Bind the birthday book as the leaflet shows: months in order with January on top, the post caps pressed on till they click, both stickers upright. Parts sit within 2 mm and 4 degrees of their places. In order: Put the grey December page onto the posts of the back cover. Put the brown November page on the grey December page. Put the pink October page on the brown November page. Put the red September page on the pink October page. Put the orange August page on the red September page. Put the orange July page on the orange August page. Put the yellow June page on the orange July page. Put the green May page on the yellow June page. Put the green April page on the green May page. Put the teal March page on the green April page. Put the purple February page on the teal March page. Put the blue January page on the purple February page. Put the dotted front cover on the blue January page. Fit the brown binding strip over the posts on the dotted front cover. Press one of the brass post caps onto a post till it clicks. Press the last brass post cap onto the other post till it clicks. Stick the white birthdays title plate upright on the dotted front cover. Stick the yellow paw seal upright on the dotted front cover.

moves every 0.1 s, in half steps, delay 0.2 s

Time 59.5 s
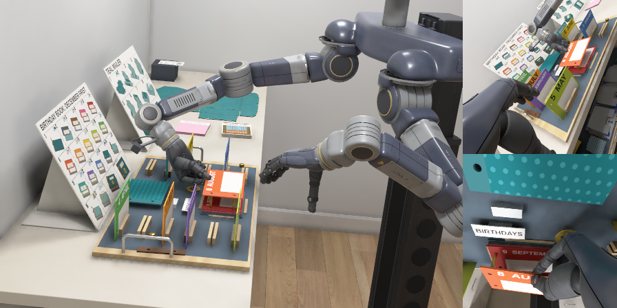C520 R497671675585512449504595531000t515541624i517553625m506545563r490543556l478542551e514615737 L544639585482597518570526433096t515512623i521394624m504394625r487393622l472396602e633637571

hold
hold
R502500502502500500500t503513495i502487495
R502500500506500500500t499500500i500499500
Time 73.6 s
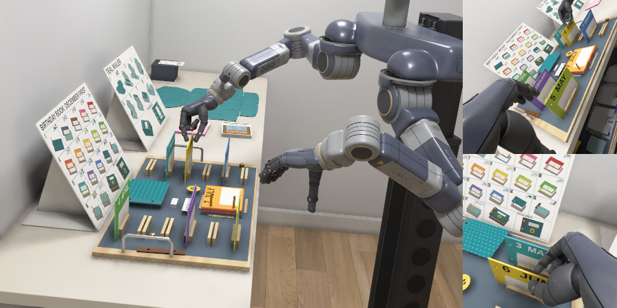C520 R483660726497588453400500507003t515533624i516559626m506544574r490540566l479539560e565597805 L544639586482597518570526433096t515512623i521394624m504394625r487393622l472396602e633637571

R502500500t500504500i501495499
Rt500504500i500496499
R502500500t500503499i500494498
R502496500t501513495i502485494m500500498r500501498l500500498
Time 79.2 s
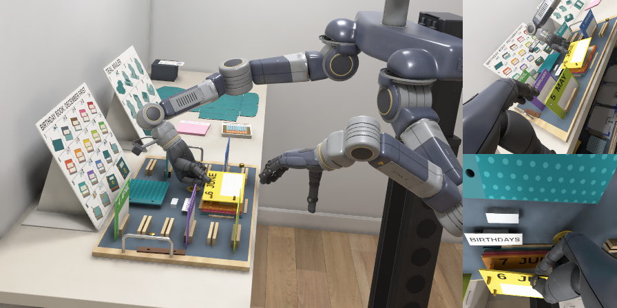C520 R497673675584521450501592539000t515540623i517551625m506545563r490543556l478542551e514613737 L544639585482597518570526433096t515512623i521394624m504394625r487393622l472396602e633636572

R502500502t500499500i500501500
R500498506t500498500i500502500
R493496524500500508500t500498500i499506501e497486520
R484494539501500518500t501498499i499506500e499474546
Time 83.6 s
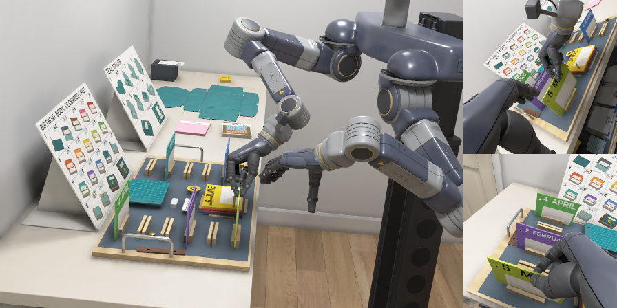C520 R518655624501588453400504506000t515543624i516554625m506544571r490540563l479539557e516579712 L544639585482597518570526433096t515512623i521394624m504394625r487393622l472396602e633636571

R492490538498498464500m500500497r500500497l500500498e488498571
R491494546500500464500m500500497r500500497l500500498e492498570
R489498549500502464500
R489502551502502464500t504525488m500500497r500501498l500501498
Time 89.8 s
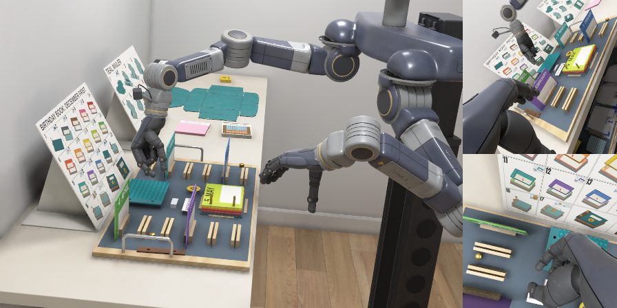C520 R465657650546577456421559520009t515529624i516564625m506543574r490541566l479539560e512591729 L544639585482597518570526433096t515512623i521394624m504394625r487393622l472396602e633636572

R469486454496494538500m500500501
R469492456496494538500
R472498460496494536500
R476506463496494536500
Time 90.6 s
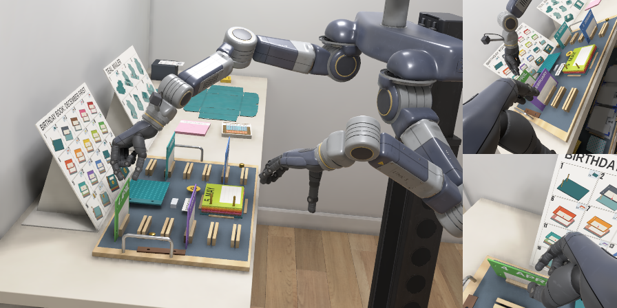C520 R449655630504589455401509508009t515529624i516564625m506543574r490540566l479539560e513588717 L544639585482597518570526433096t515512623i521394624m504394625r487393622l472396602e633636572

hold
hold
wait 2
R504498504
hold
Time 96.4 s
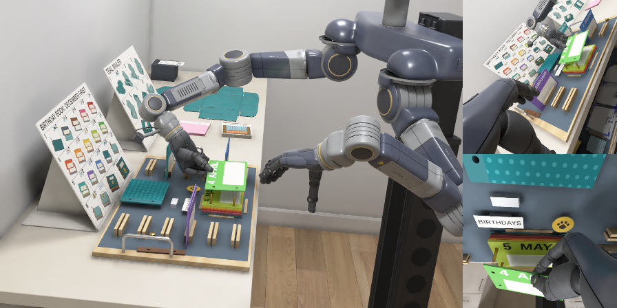C520 R499665676582513444506595531000t515542624i516553625m506545563r490543556l478542551e513608744 L544639585482597518570526433096t515512623i521394624m504394625r487393622l472396602e633636572

R502500502
R500510500494500506500
R498522500487502509500
R500520500492502508500
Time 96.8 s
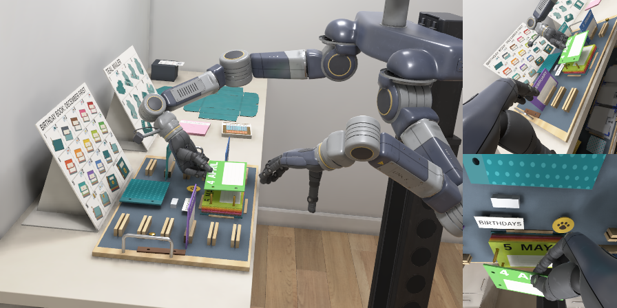C520 R498665676582512444506595530000t515542624i516553625m506545563r490543556l478542551e513609744 L544639585482597518570526433096t515512623i521394624m504394625r487393622l472396602e633636572

R500514502
R502512502
R502512500504500500500
R502512500506500500500
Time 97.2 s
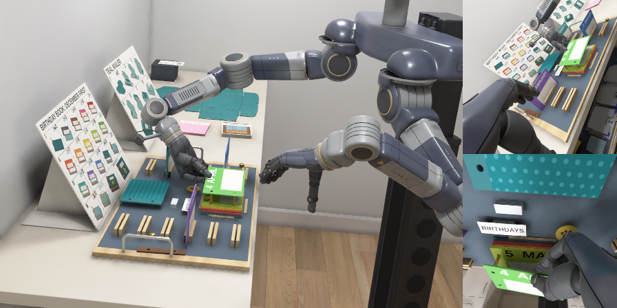C520 R498670675581513442502597525000t515542624i516553625m506545563r490543556l478542551e514611746 L544639585482597518570526433096t515512623i521394624m504394625r487393622l472396602e633636572

R502510502508500500500
R502506502
hold
hold
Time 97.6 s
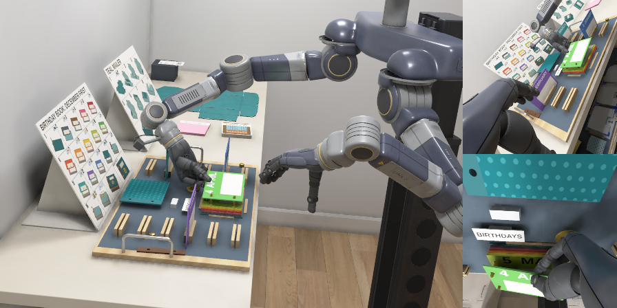C520 R498673675581516443502596529000t515542624i516553625m506545563r490543556l478542551e514612744 L544639585482597518570526433096t515512623i521394624m504394625r487393622l472396602e633636572

hold
R502498502504500498500t502512495i502488495
R502500502506500498500t499500500i500499500
R500500502t500498500i500501500
R498498504502500502500t501497500i500503500
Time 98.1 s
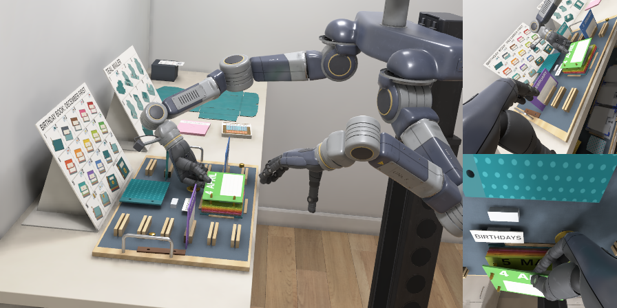C520 R498673675581516443502595531000t515541624i516554625m506545563r490543556l478542551e514612743 L544639585482597518570526433096t515512623i521394624m504394625r487393622l472396602e633636572

R493496522501500510500t501497500i500503500e499484518
R486494539501500518500t501492500i499508500m500500502r500499502l500499501e502474540
R480490539501500524500t500492500i499508500m500499505r501496503l500500503e503470544
R476484529500500528500m500499504r500499505l500499504e504466538
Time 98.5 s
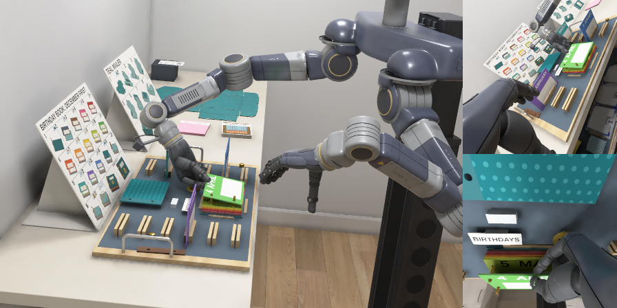C520 R496673678580522444498594533000t515538624i516557625m506545563r490543556l478542551e514609747 L544639585482597518570526433096t515512623i521394624m504394625r487393622l472396602e633637572

R479470521500496532500t500497500m500499506r500499504l501497504
R483458519500492534500m500500505r500501505l501498505
R485450525500492536500m500500505r500499505
R484450531498492536500m500500502
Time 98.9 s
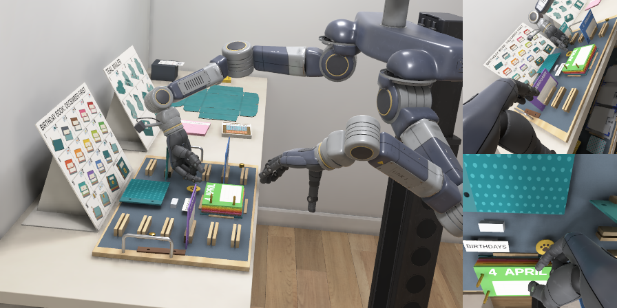C520 R491670683575536445479592533008t515531624i515564625m506544568r490541560l478540555e515602754 L544639586482597518570526433096t515512623i521394624m504394625r487393622l472396602e633636571

R482452535498492534500m500500502r500500502l500500502
R482458539498492534500r500500501e524450541
R481464543498492534500t500499500e528456544
R481468545498492534500
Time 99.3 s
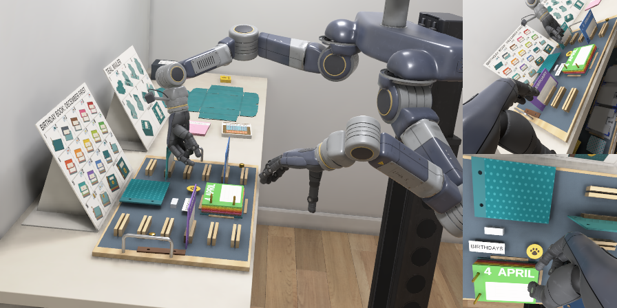C520 R487660690566555449453583530009t515530624i515565625m506543573r490540565l478539559e519591765 L544639585482597518570526433096t515512623i521394624m504394625r487393622l472396602e633637572

R479474547498492536500
R479480549498492536500
R479484549498492534500
R481490551498492534500
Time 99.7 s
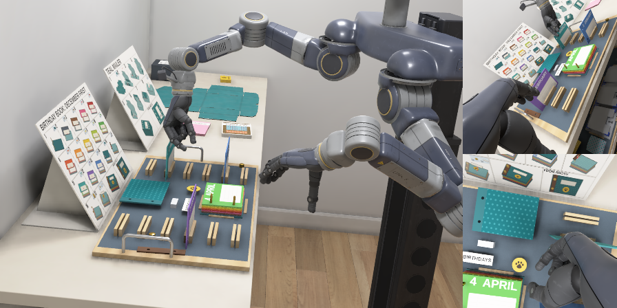C520 R482654699552571452431568525010t515529624i515565625m506543574r490540566l478539560e526583775 L544639585482597518570526433096t515512623i521394624m504394625r487393622l472396602e633636572

R479496551498492536500e541522548
R479498551498492536500
R481502551498492534500
R483504551498490534500
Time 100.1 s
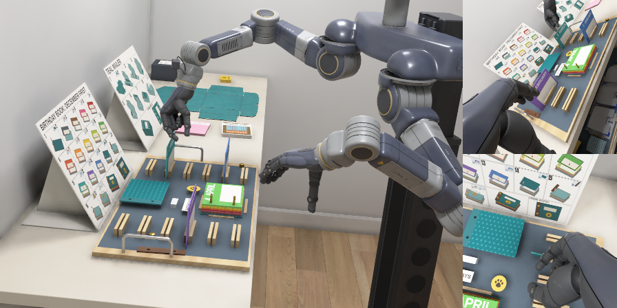C520 R476652710534582454414547519010t515529624i515565625m506543574r490540566l478539560e535584786 L544639585482597518570526433096t515512623i521394624m504394625r487393622l472396602e633636572

R485508547498490534500
R487510543496492536500e550524535
R492516536496492536500
R496518526498492532500
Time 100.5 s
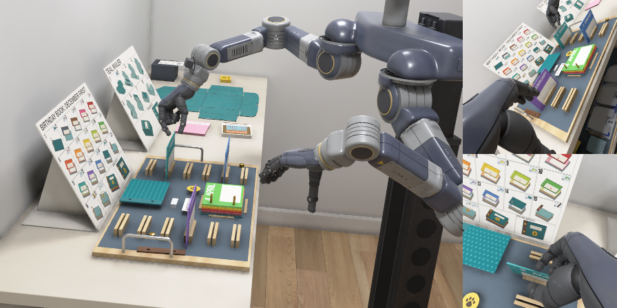C520 R470654722513588454403520511010t515529624i515565625m506543574r490540566l478539560e548590797 L544639586482597518570526433096t515512623i521394624m504394625r487393622l472396602e633636572

R499512514499496520500
R502504504
hold
hold
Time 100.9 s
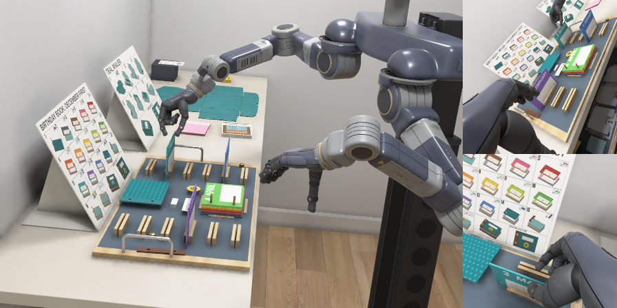C520 R469657727498588453400501506010t515529624i515565625m506543574r490540566l478539560e554595800 L544639586482597518570526433096t515512623i521394624m504394625r487393622l472396602e633636572

R506508502500500504500t500503500i500497500
R508518504500500506500t500504500i500496500
R508518502500500504500i500496500
R504514500t500503500i500496500
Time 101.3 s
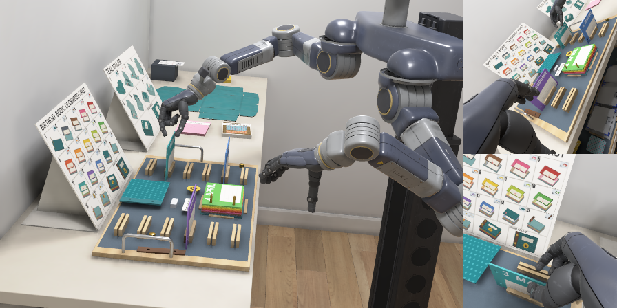C520 R469658727496588453400499506008t515530624i515564625m506543574r490540566l478539560e555597801 L544639585482597518570526433096t515512623i521394624m504394625r487393622l472396602e633636572

R502508500t500503500i500496500
R502504500i501496500
R502502500t500503500i501495500
Rt500503500i501495500
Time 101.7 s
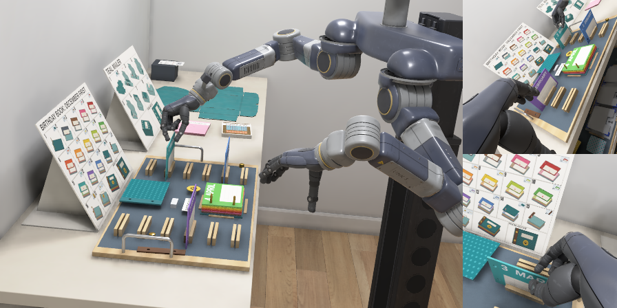C520 R469661727495588453400498506003t515534624i516559625m506543574r490540566l478539560e556599801 L544639586482597518570526433096t515512623i521394624m504394625r487393622l472396602e633636572

Rt500503500i500495500
Rt500503501i500495500
Rt500504501
R502496500t500505498i501494498l501500499
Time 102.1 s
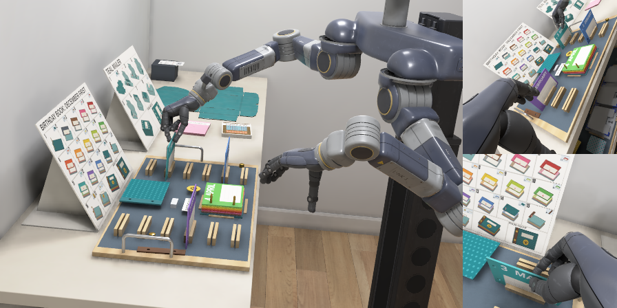C520 R469661727495588453400498506000t515537624i517554626m506543574r490540566l478539560e556599801 L544639586482597518570526433096t515512623i521394624m504394625r487393622l472396602e633636572

R502476500t502515493i503485493m500500498r500500498l501500497e498480500
R502458498500500498500t503524488i505476487m500500497r500500497e498464500 Le498500498
R504460494501502486500t503525488i505476487m500500497r500500497l501500497e486458493
R507470486502504474500i504476488m500500497r500500497l501501497e471460484
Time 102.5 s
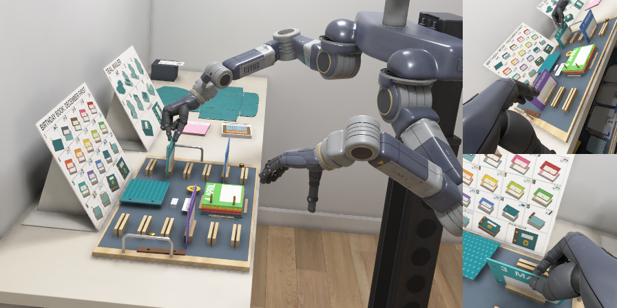C520 R469659727495588453400498506000t515538624i517552625m506543573r490540565l479539559e556597801 L544639586482597518570526433096t515512623i521394624m504394625r487393622l472396602e633636572

R509478477502504466500m500500497r500500497e455464473
R514484469502504462500m500500497r500500497l500500498e452466469
R518486463502506462500i505475487m500500497r500500497l500500498
R520482461502506464500
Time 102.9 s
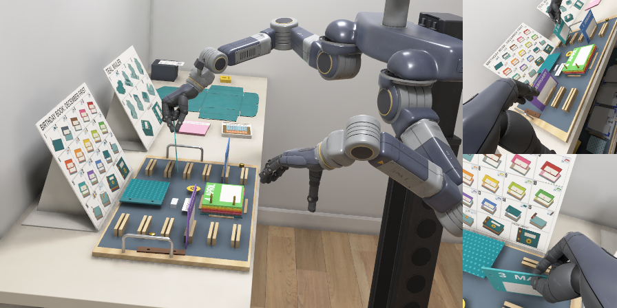C520 R471652724509588453402515509000t514540623i517551625m506544569r490540561l479540555e550589798 L544639586482597518570525433096t515512623i521394624m504394625r487393622l472396602e633636571

R520478459502504464500m500500497r500501497l500501498
R523478457502506464500
R523478455504506462500e452500457
R525478453504506462500t505523490m500501498r499501499l500501499e453508455
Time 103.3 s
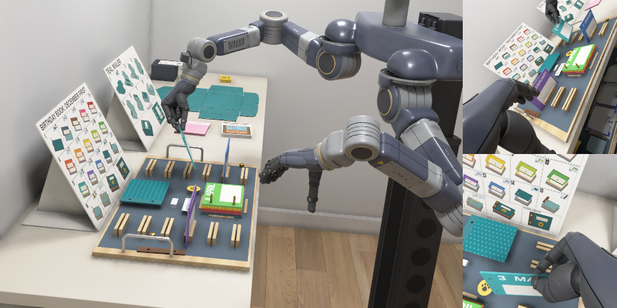C520 R476649716532583454410542513000t514540623i517551625m507544566r490540558l479540553e540584791 L544639586482597518570526433096t515512623i521394624m504394625r487393622l472396602e633636572

R525482453502506464500
R525486453502506464500
R527490451502506462500m500501499r500502499
R527496451502506462500
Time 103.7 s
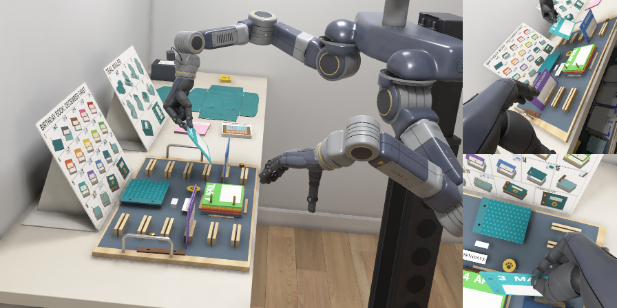C520 R482644704554570453429567520000t514540623i517551625m507545563r490541557l478541551e528584778 L544639585482597518570526433096t515512623i521394624m504394625r487393622l472396602e633636571

R527506451502506464500
R527514451504508464500e467518446
R527524451504508464500e469524444
R527536453502506464500t506524489i505476487e469538442
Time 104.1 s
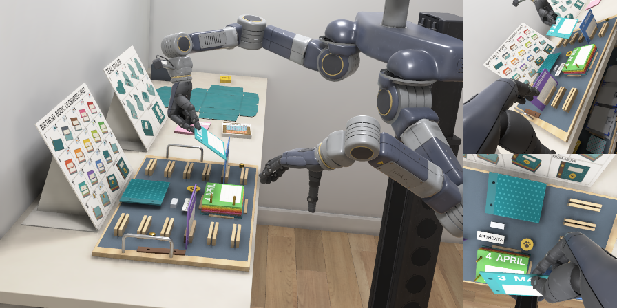C520 R488643694568556452449583524000t514540623i517551625m507545563r490543556l478541551e522587770 L544639585482597518570526433096t515512623i521394624m504394625r487393622l472396602e633636571

R527548455502506462500
R525558457502508464500
R522564461502508466500
R520562469502508468500
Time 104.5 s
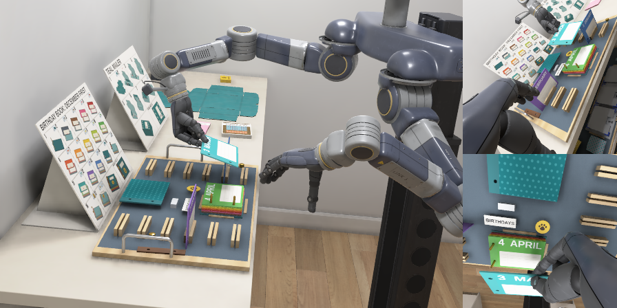C520 R494650683578536449476593528000t514540623i517551625m507545563r490543556l478541551e516594758 L544639585482597518570526433096t515512623i521394624m504394625r487393622l472396602e633636572

R515554479502506474500
R511540489501506478500
R506522496
hold
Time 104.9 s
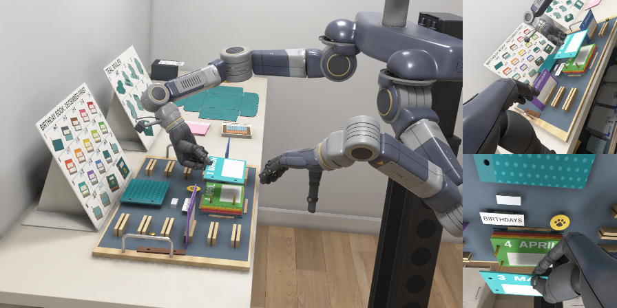C520 R498663676582517445500595530000t514540623i517551625m507545563r490543556l478541551e514608747 L544639585482597518570526433096t515512623i521394624m504394625r487393622l472396602e633636572

hold
R502498502500500500500
hold
hold
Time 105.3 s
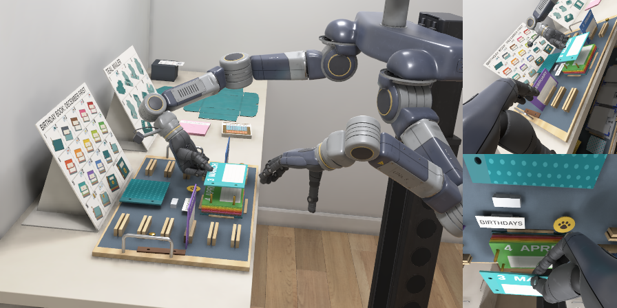C520 R498665675582513444506595531000t514540623i517551625m507545563r490543556l478541551e514610744 L544639585482597518570526433096t515512623i521394624m504394625r487393622l472396602e633636572

R500506502502498502500
R498512502506498502500
R498514502508498502500e495494478
R500514500506498504500t507524489i505476488
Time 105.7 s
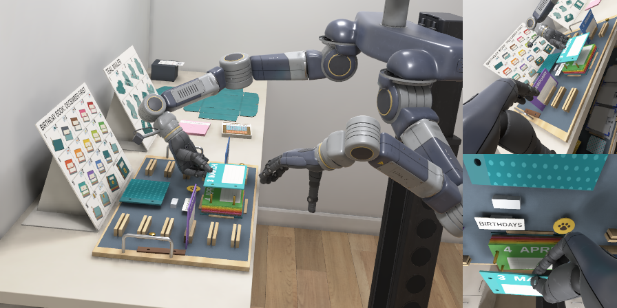C520 R498667675582515445505594533000t514540623i517551625m507545563r490543556l478541551e514611742 L544639585482597518570526433096t515512623i521394624m504394625r487393622l472396602e633636572

R500512500504498504500
R502512502
R502512502502500500500
R502512502504500500500
